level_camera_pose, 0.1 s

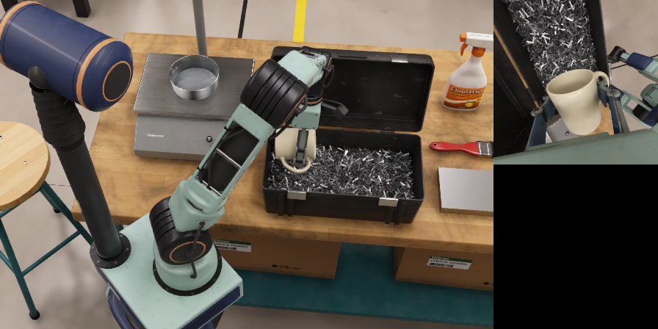R 104 1313 1003, -7 99 -8, -10 -8 -99, 73. Camera 2282, -2 81 59, 100 2 0
R526828501493599492490492401073

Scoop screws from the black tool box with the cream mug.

R531832501479597492491490401063
